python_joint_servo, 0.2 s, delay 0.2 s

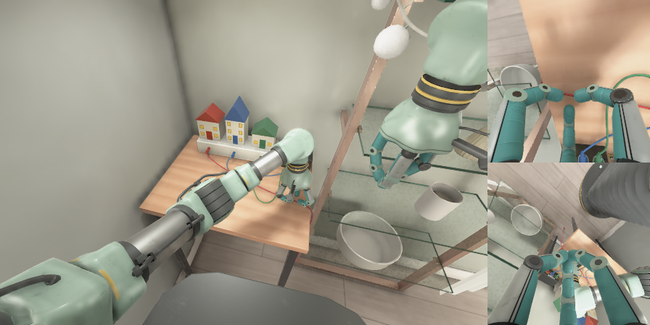R joints 113 41 -86 115 -110 125 114, 410 -182 330, 0 -1 -100, -14 99 -1, 0, tips 0 -9 146, 6 2 147, -7 2 146. L joints 59 -7 -49 57 88 -122 19, 563 -68 31, -3 -14 -99, -34 93 -12, 20, tips 0 17 132, 16 -8 133, -16 -9 133. Torso joints 371. Base. Head 12 43. Camera 108 15 611, 71 15 -69, 21 -98 0
right.servo_j([1.965, 0.719, -1.500, 2.000, -1.928, 2.177, 1.994])
right.gripper.move(0.000)
right.move_thumb(0.000, -0.009, 0.146)
right.move_index(0.006, 0.002, 0.147)
right.move_middle(-0.007, 0.002, 0.146)
left.servo_j([1.030, -0.117, -0.862, 1.001, 1.530, -2.129, 0.328])
left.gripper.move(0.020)
left.move_thumb(0.000, 0.017, 0.132)
left.move_index(0.016, -0.008, 0.133)
left.move_middle(-0.016, -0.009, 0.133)
torso.move(0.371)
base.move(0.000, 0.000, 0.000)
head.move(0.211, 0.752)

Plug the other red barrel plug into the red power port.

right.servo_j([1.965, 0.716, -1.500, 1.999, -1.928, 2.177, 1.996])
right.move_thumb(0.000, -0.005, 0.145)
right.move_index(0.002, -0.001, 0.145)
right.move_middle(-0.002, 0.000, 0.144)
left.servo_j([1.038, -0.208, -0.906, 0.849, 1.397, -1.990, 0.093])
left.gripper.move(0.019)
left.move_index(0.015, -0.008, 0.133)
